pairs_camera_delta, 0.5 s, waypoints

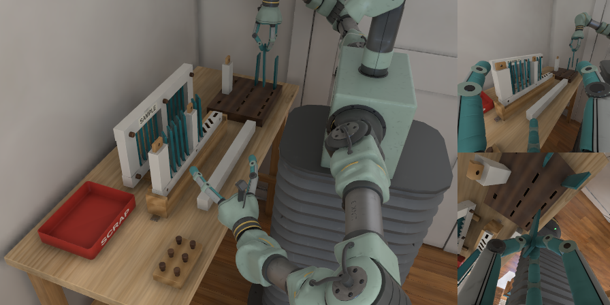R 139 -388 1519, -6 87 49, 97 16 -17, 4, tips 0 -13 146, 7 5 144, -6 5 144. L -13 62 981, -31 -63 71, 84 -53 -10, 142, tips 0 82 147, 71 -41 147, -71 -41 147. Base. Camera 847, 2 -79 -61

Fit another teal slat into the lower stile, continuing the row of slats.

R: position x=-96 y=+73 z=-98 rotation rx=+0.0 ry=-12.7 rz=-9.6 grip=-4 thumb thumb_x=+0 thumb_y=+14 thumb_z=-7 index index_x=-1 index_y=-8 index_z=-3 middle middle_x=+1 middle_y=-9 middle_z=-3 | L: position x=+0 y=+0 z=+0 | base forward=+0 left=+0 turn_left=+0.0
